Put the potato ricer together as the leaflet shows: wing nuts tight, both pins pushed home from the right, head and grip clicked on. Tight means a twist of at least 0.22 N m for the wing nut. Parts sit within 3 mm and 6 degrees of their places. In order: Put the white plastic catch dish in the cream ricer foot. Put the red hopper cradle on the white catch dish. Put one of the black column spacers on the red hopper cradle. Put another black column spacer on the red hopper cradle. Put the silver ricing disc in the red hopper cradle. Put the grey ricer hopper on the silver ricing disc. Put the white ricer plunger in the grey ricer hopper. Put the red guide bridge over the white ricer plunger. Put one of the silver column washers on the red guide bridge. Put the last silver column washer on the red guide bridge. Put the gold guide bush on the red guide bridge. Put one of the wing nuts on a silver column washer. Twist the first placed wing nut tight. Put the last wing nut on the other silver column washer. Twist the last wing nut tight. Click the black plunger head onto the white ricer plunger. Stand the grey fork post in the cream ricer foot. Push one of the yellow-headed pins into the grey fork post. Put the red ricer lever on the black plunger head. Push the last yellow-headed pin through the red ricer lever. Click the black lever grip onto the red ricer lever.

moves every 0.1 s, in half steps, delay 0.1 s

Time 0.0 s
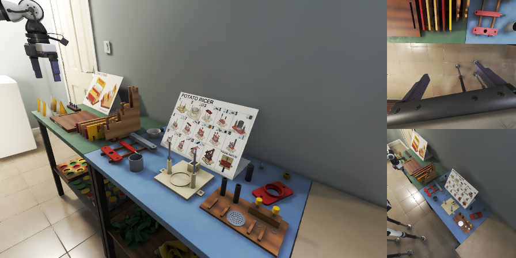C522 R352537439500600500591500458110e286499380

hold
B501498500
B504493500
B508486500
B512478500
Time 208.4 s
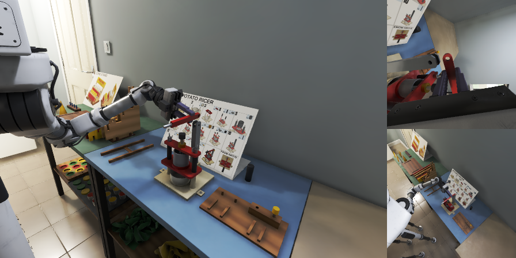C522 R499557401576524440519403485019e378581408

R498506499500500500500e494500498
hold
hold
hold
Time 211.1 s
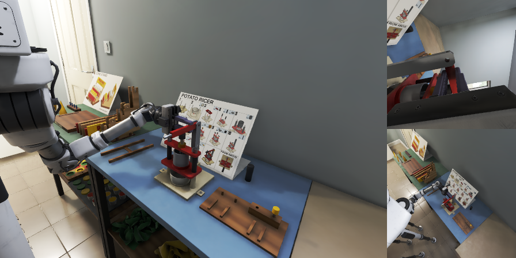C522 R498565401578500438500400501019e381599393

hold
R500500500500500500510
R500500500500500500509
hold
hold
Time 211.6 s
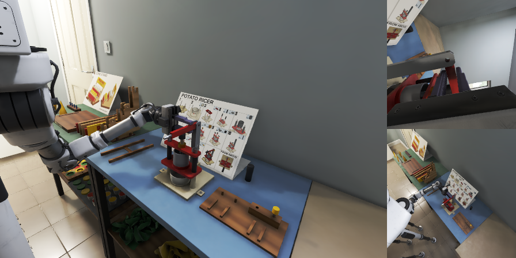C522 R498565401578500438500400500029e381599393

hold
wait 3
R494500505
R486500512
R475500521
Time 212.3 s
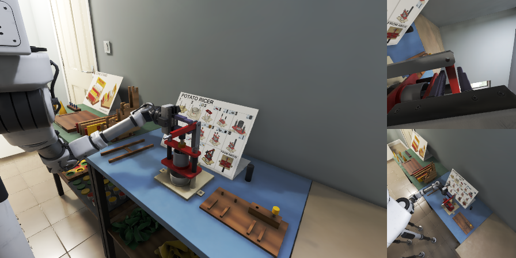C522 R497565402578500438500400501028e380599393

R467500525
R471500523
R481500516
R490500507
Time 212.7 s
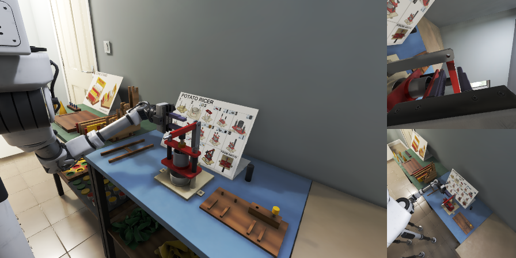C522 R491565406578500438500400501028e378598392

hold
R500500500
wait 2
R502500501 B499500500
R502500504 B498500500
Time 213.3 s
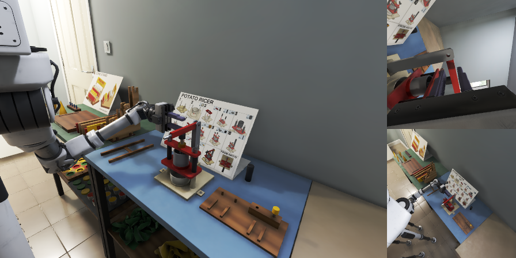C522 R491565407578500438500400501028e378598392

R503500507 B497500500
R504500508 B495500500
R505500511 B494500500
R506500512e501490513 B492500500
